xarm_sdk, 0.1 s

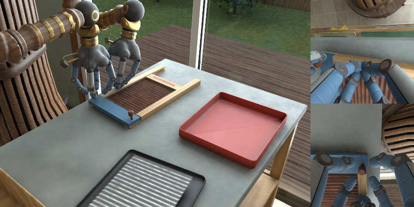R 337 -233 61, 0 -1 -100, -18 98 -1, 46, tips 0 -33 179, 33 1 178, 0 33 179, -33 0 178. L 400 -135 43, -20 -28 -94, -20 95 -24, 1, tips 0 8 177, 8 -2 179, 0 -13 182, -7 -3 178. Base. Camera 688 -1190 638, -11 84 -54, 99 13 0
right.set_servo_cartesian([337.3, -233.4, 61.1, -179.6, 0.0, -169.6])
right.set_gripper_position(198)
right.move_thumb(0.0, -32.5, 178.6)
right.move_index(32.7, 0.5, 178.3)
right.move_middle(0.1, 32.6, 178.8)
right.move_ring(-32.7, 0.0, 178.3)
left.set_servo_cartesian([400.2, -135.3, 42.8, -165.9, -13.9, -171.6])
left.set_gripper_position(5)
left.move_thumb(0.0, 7.9, 177.1)
left.move_index(7.8, -2.3, 179.1)
left.move_middle(0.3, -12.8, 181.8)
left.move_ring(-7.1, -2.6, 178.3)
base.move(0.0, 0.0, 0.0)

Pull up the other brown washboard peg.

right.set_servo_cartesian([337.6, -246.4, 79.0, -180.4, 0.7, -169.6])
right.set_gripper_position(200)
right.move_thumb(0.0, -32.1, 178.9)
right.move_index(32.9, 0.5, 178.2)
right.move_middle(0.1, 32.7, 178.2)
right.move_ring(-32.5, -0.2, 178.7)
left.set_servo_cartesian([401.6, -141.4, 47.7, -166.2, -13.8, -171.5])
left.set_gripper_position(0)
left.move_thumb(0.0, -17.8, 158.6)
left.move_index(-33.1, 0.3, 145.7)
left.move_middle(0.3, 33.9, 144.8)
left.move_ring(32.6, 0.2, 146.0)
base.move(-0.1, 0.0, 0.0)
